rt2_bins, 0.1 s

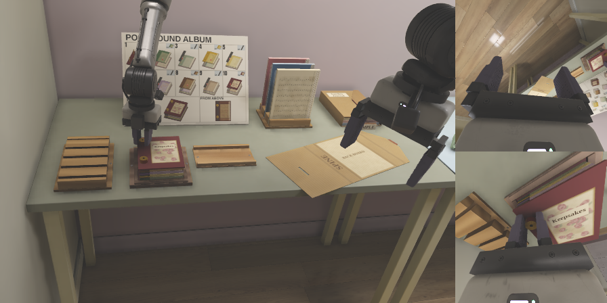R 221 -431 72, -1 0 -100, -32 95 0, 20. L 473 182 389, 9 -14 -99, -24 -96 12, 94. Base. Camera 1021 177 693, -77 -33 -54, -45 89 9

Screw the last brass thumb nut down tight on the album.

0 128 128 128 128 128 86 217 128 128 128 128 128 128 0 128 128 128
